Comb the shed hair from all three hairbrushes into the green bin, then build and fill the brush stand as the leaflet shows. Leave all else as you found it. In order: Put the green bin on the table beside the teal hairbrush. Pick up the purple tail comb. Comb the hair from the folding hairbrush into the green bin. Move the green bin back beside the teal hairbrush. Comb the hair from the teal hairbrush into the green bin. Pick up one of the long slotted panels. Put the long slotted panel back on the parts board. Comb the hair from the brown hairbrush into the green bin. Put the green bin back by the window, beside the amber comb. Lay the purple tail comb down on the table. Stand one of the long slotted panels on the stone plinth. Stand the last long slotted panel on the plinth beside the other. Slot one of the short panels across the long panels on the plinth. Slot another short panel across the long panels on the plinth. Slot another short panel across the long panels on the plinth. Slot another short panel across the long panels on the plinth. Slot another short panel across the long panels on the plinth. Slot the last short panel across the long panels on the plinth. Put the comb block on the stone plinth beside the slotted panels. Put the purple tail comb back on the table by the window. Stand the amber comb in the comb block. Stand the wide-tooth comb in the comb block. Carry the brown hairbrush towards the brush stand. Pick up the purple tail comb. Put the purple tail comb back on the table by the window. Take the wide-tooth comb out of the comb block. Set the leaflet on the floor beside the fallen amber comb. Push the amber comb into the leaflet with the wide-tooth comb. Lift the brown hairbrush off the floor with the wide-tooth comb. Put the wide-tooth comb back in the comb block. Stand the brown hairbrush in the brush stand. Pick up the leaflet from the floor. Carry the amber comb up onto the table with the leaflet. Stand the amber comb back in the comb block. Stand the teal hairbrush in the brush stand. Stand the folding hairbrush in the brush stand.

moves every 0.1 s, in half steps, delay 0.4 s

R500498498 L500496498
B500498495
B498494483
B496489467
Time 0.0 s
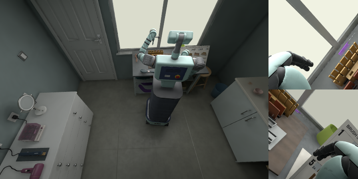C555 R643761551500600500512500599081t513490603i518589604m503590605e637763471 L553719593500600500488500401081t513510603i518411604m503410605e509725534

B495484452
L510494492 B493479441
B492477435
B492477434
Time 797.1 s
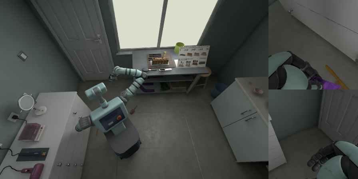C555 R417758460469580449446530579026t512520605i518558605m504559606e516736457 L332922390479590537512464593000t513465605i518454605m504454605e325827346

R504502493502498501500e499508480 L498504503502500501500e481520504
L498496503
R503496495 L500496500
hold
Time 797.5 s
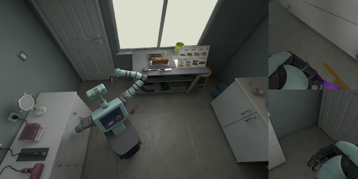C555 R417766460468580449446529579026t512520605i518558605m504559606e516742453 L331930390479590538512464593000t513464604i517453605m503454605e319838346

hold
L501502498
L501508498
L500516500
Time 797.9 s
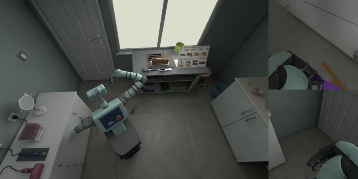C555 R418765459468580450445528579026t512520605i518558605m504559606e516743450 L331930391479590539512463592000t513464604i517453605m503454605e317840346

L500528500
L499538502
L499544502
L499544502
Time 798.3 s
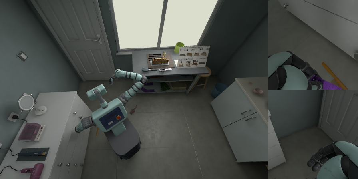C555 R418766459468580449445528579026t512520605i518558605m504559606e516743450 L331931391479590538512463592000t513464604i517453605m503454605e317840346

L499544502
L499542502
L499530502t500489496i500508497
L499518502
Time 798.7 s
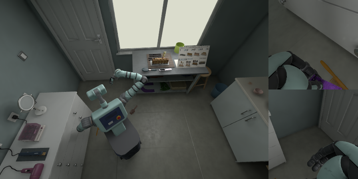C555 R418766459468580449445528579026t512520605i518558605m504559606e516743450 L330940392479590538512464592000t513464604i517453605m503454605e321843349

L500508500
L501500498
hold
hold
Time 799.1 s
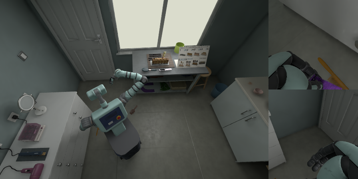C555 R418766459468580449445528579026t512520605i518558605m504559606e516743450 L330949392479590538512464592000t513464604i517453605m503454605e327847354

L500498500
L500500500
L500504500
L500506500
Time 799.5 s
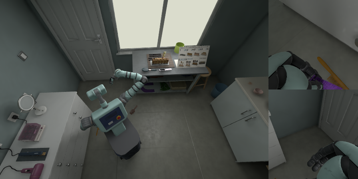C555 R418766459468580449445528579026t512520605i518558605m504559606e516743450 L330950392479590538512463592000t513464605i518454605m503454605e328847354

L500504500
L500504500
L500506500
L500506500
hold
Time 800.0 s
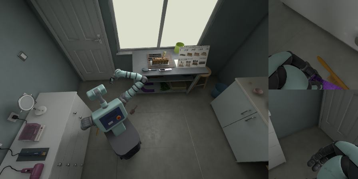C555 R418766459468580449445528579026t512520605i518558605m504559606e516743450 L330952393479590538512463592000t513464605i518454605m503454605e329848355

L500502500
hold
hold
hold
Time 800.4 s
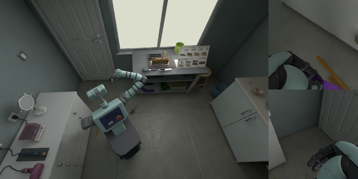C555 R418766459468580449445528579026t512520605i518558605m504559606e516743450 L330953393479590538512463592000t513464605i518454605m503454605e331848356

L501496498
L501494498
L501492498
L498490499
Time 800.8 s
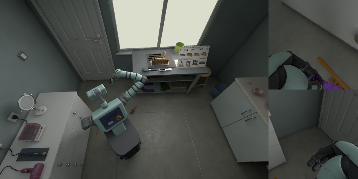C555 R418766459468580449445528579026t512520605i518558605m504559606e516743450 L330954393479590538512463592000t513464605i518454605m503454605e332848357

L498492499
L500494500
hold
L501496498
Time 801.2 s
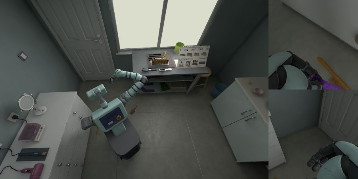C555 R418766459468580449445528579026t512520605i518558605m504559606e516743450 L330953393479590538512463592000t513464605i518454605m503454605e331848356

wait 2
L500498500
L501498503
L502498504
L502500504
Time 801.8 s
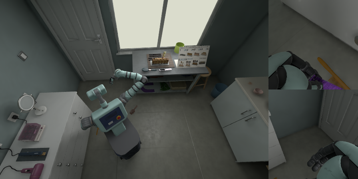C555 R418766459468580449445528579026t512520605i518558605m504559606e516743450 L330953393479590538512463592000t513464605i518454605m503454605e330848356

L501500503
hold
hold
L500498500
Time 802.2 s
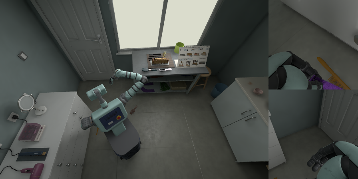C555 R418766459468580449445528579026t512520605i518558605m504559606e516743450 L330953393479590538512463592000t513464605i518454605m503454605e331848356

hold
L500498500
L500500500
hold
hold
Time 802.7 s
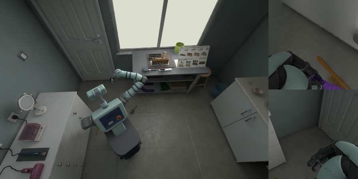C555 R418766459468580449445528579026t512520605i518558605m504559606e516743450 L330953394479590538512464592000t513464605i518454605m503454605e331848357

L501498498
L501500498
hold
hold
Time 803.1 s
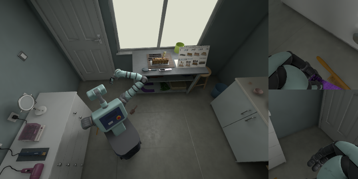C555 R418766459468580449445528579026t512520605i518558605m504559606e516743450 L330954394479590538512463592000t513464605i518454605m503454605e332848358

L500496500
hold
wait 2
L500492500
L500484500
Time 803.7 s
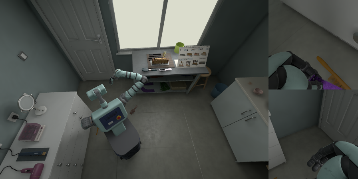C555 R418766459468580449445528579026t512520605i518558605m504559606e516743450 L330954394479590538512463592000t513464605i518454605m503454605e332849358

L501476498
L499468497
L500460500
L500456500
L500458500
L500464500
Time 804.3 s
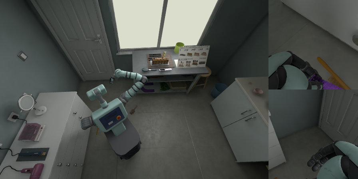C555 R418766459468580449445528579026t512520605i518558605m504559606e516743450 L330951394479590538512463592000t513464605i518454605m503454605e330848356

L500474500
L500482500
hold
L500494500
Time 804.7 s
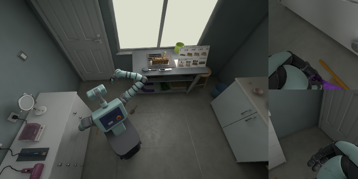C555 R418766459468580449445528579026t512520605i518558605m504559606e516743450 L330943394479590538512463592000t513464605i518454605m503454605e324845352

L500496500
hold
R502496497 L500496500
R502488497e502492501 L499488502502500501500e503490502
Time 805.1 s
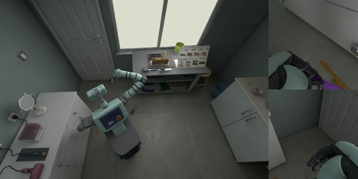C555 R418766459468580449445528579026t512520605i518558605m504559606e516743450 L330939394479590538512463592000t513464605i518454605m503454605e322843351

R503474495502500501500e502478501 L498474503e508474503
R504460493e504466505 L498462503502500501500e517458504
R504452493502500501500e503460514 L499452502e519448503
R503444495e500462522 L498444499e518442502
R502446497e497472529 L500444500500500500500e516442501
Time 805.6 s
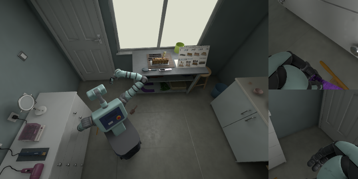C555 R418765459468580449445528579026t512520605i518558605m504559606e516742449 L330938394478590539512463592000t513464605i518454605m503454605e321843351

R501454498e492490540 L500452500t500489496i499509497e521446502
R503460499e489508548 L501460498e526450505
R504462498e486510546 L501460498e527450506
R502458497e485498533 L501458498e526450505
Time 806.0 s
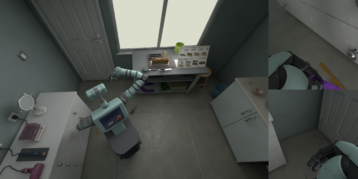C555 R418755458468580450445527579026t512520605i518558605m504559606e517733451 L329928395478589540512462592000t513464605i518454605m503454605e324832351

R501460498e489486519 L499460497e527452506
R501462498502502501500e492478512 L502460497e529452507
R499460497e493472507 L502458497e529450507
R499460497500500500500e492468504 L501458498e531450508
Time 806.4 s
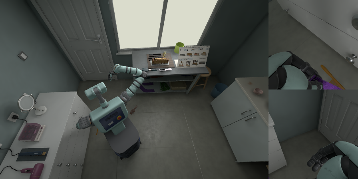C555 R419745458467580450445527579026t512520605i518558605m504559606e515732459 L329918396478589540512462592000t513465605i518455605m503454605e329820351

R500460500e493466503 L501458498e531452508
R500460500e494468501 L502460497e531454508
R498460499e494468501 L503462495e532454509
R498464499e494468501 L503462495e536454512
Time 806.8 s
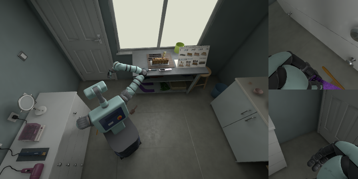C555 R418737458467580450445527579026t512520605i518558605m504559606e514727461 L329910395478589540512462592000t513465605i518455605m503454605e334809352

R500468500500500500500e496468499 L501466496498500499500e545456515
R500476500498500499500e497472498 L501474496e563460528
R497488501 L503486495e548476522
L503494495
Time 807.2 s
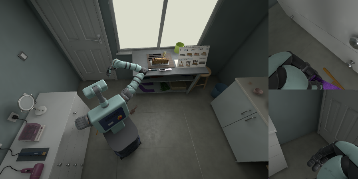C555 R418728459467580450445527579026t512520605i518558605m504559606e513719461 L330902395478589540512462592000t513465605i518455605m503454605e341799353

hold
R498494499
L498494499500500500500
hold
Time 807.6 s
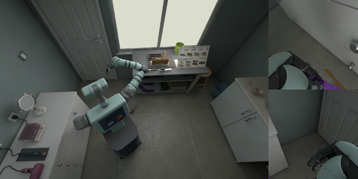C555 R418724459468580449445528579026t512520605i518558605m504559606e513713460 L330897394479590539512463592000t513465605i518455605m503454605e351790357

B499498500
B496493501
B493485502
R508496498500500500500 B489477503
